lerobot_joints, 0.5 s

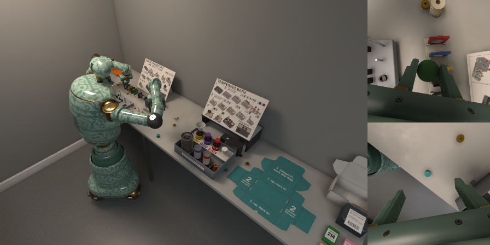R joints 107 59 -73 126 -126 135 129, 400 -250 1032, 0 -1 -100, 94 -35 1, 91. L joints 122 74 -117 130 121 -131 10, 387 417 925, -1 47 -88, 100 -3 -2, 38. Torso joints 251. Base. Camera -101 -1434 2008, 40 64 -65, 85 -52 0
{"right_j1.pos": 106.6, "right_j2.pos": 58.9, "right_j3.pos": -72.7, "right_j4.pos": 125.6, "right_j5.pos": -125.9, "right_j6.pos": 135.4, "right_j7.pos": 129.1, "right_grip.pos": 83, "left_j1.pos": 121.6, "left_j2.pos": 73.9, "left_j3.pos": -116.9, "left_j4.pos": 130.0, "left_j5.pos": 121.2, "left_j6.pos": -131.3, "left_j7.pos": 10.0, "left_grip.pos": 34, "t1.pos": 251.3, "forward.pos": 0.0, "left.pos": 0.0, "turn_left.pos": 0.0}

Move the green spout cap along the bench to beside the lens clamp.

{"right_j1.pos": 106.5, "right_j2.pos": 58.9, "right_j3.pos": -72.7, "right_j4.pos": 125.6, "right_j5.pos": -125.8, "right_j6.pos": 135.3, "right_j7.pos": 129.1, "right_grip.pos": 83, "left_j1.pos": 119.2, "left_j2.pos": 49.9, "left_j3.pos": -112.9, "left_j4.pos": 136.6, "left_j5.pos": 123.1, "left_j6.pos": -124.4, "left_j7.pos": 19.2, "left_grip.pos": 0, "t1.pos": 251.5, "forward.pos": 0.0, "left.pos": 0.1, "turn_left.pos": 0.0}
